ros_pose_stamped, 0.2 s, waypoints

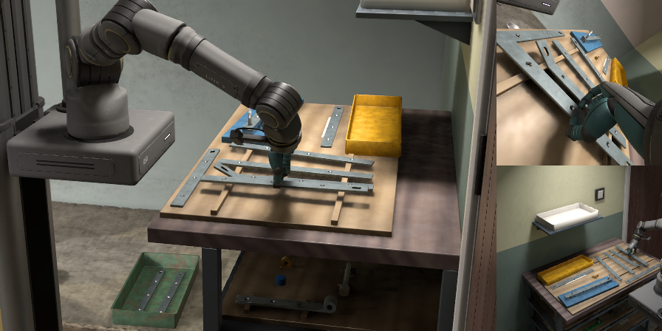R 480 -150 36, 0 0 -100, 0 100 0, 8, tips 15 22 91, 15 54 92, 4 31 60. Base. Camera 714 -1591 622, -19 92 -35, 98 20 0
pose: {position: {x: 0.4803, y: -0.1503, z: 0.0357}, orientation: {x: -0.001, y: 1.000, z: -0.002, w: 0.000}}
gripper: {position: 0.0079}
thumb: {thumb_x: 0.0148, thumb_y: 0.0219, thumb_z: 0.0913}
index: {index_x: 0.0146, index_y: 0.0542, index_z: 0.0919}
middle: {middle_x: 0.0043, middle_y: 0.0305, middle_z: 0.0598}
base: {forward: 0.0000, left: 0.0000, turn_left: 0.000}

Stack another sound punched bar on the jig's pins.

pose: {position: {x: 0.4802, y: -0.1502, z: 0.0445}, orientation: {x: -0.002, y: 1.000, z: 0.000, w: 0.000}}
gripper: {position: 0.0000}
thumb: {thumb_x: 0.0152, thumb_y: 0.0326, thumb_z: 0.0862}
index: {index_x: 0.0168, index_y: 0.0424, index_z: 0.0860}
middle: {middle_x: 0.0043, middle_y: 0.0311, middle_z: 0.0596}
base: {forward: -0.0010, left: 0.0000, turn_left: 0.000}
